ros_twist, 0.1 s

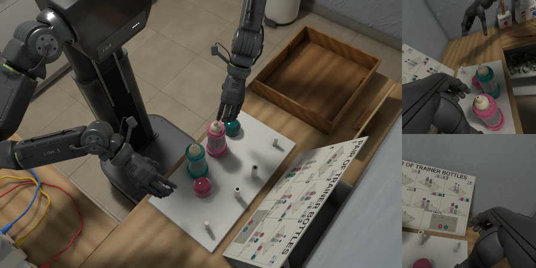R 487 -225 214, 27 44 -86, 95 -29 15, 75, tips 12 -5 105, 18 83 106, 3 83 105, -11 84 103, -23 83 88. L 464 47 213, -25 -5 -97, -52 85 10, 72, tips 13 3 105, 18 -81 105, 3 -81 105, -11 -82 102, -24 -83 89. Base. Camera 863 -430 1074, -38 36 -85, 76 65 -6

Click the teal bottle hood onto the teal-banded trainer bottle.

right_twist: {linear: {x: 0.000, y: 0.000, z: 0.000}, angular: {x: 0.00, y: 0.00, z: 0.00}}
right_gripper: {position: 0.075}
right_thumb: {thumb_x: 0.000, thumb_y: 0.000, thumb_z: 0.000}
right_index: {index_x: 0.000, index_y: 0.000, index_z: 0.000}
right_middle: {middle_x: 0.000, middle_y: 0.000, middle_z: 0.000}
right_ring: {ring_x: 0.000, ring_y: 0.000, ring_z: 0.000}
right_little: {little_x: 0.000, little_y: 0.000, little_z: 0.000}
left_twist: {linear: {x: 0.001, y: 0.034, z: -0.063}, angular: {x: -0.10, y: -0.07, z: 0.70}}
left_gripper: {position: 0.072}
left_thumb: {thumb_x: 0.000, thumb_y: 0.000, thumb_z: 0.000}
left_index: {index_x: 0.000, index_y: 0.000, index_z: 0.000}
left_middle: {middle_x: 0.000, middle_y: 0.000, middle_z: 0.000}
left_ring: {ring_x: 0.000, ring_y: 0.000, ring_z: 0.000}
left_little: {little_x: 0.000, little_y: 0.000, little_z: 0.000}
cmd_vel: {linear: {x: 0.000, y: 0.000}, angular: {z: 0.00}}
